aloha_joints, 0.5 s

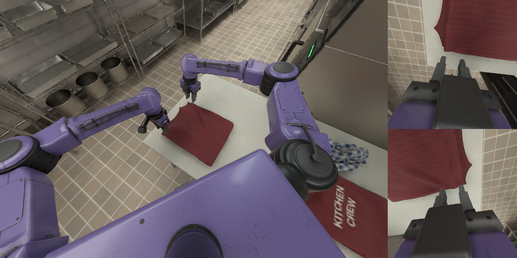R joints 87 42 83 84 -62 -97 -48, 571 -221 110, -1 0 -100, 87 49 -1, 32. L joints 85 18 83 95 -65 -99 47, 455 -13 110, -1 -1 -100, -87 -49 1, 32. Torso joints 829. Base. Head -25 62. Camera 115 -26 675, 42 -20 -88, -42 -91 0
[1.490, 0.306, 1.455, 1.657, -1.129, -1.720, 0.827, 0.34, 1.510, 0.741, 1.454, 1.465, -1.079, -1.694, -0.838, 0.34, 0.829, 0.000, 0.000, 0.000, -0.436, 1.082]

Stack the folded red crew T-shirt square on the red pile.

[1.490, 0.305, 1.454, 1.656, -1.131, -1.718, 0.827, 0.34, 1.510, 0.743, 1.454, 1.465, -1.080, -1.692, -0.841, 0.34, 0.829, -0.130, 0.007, -0.114, -0.435, 1.081]
